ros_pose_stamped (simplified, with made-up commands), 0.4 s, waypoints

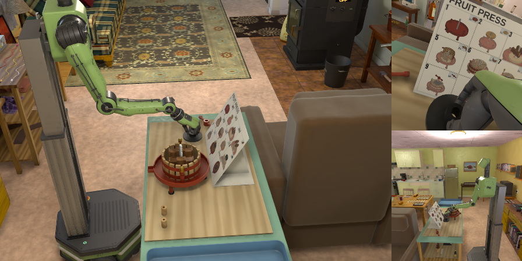R 566 -163 106, 6 20 -98, 95 -31 0, 15, tips 15 27 124, 15 69 125, 7 45 62, -10 43 56. Base. Camera 263 -1842 1292, 15 81 -57, 98 -20 -1
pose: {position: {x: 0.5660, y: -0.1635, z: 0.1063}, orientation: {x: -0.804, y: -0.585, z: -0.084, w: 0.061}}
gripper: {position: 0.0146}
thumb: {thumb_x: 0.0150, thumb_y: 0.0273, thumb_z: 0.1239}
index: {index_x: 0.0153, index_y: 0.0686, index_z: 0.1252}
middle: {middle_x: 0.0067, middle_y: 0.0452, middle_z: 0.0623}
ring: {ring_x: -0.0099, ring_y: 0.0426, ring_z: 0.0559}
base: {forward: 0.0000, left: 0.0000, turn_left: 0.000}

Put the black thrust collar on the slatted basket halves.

pose: {position: {x: 0.5290, y: -0.2734, z: 0.2220}, orientation: {x: -0.898, y: -0.429, z: -0.079, w: 0.057}}
gripper: {position: 0.0003}
thumb: {thumb_x: 0.0206, thumb_y: 0.0680, thumb_z: 0.1039}
index: {index_x: 0.0231, index_y: 0.0249, index_z: 0.1021}
middle: {middle_x: 0.0068, middle_y: 0.0452, middle_z: 0.0621}
ring: {ring_x: -0.0099, ring_y: 0.0427, ring_z: 0.0558}
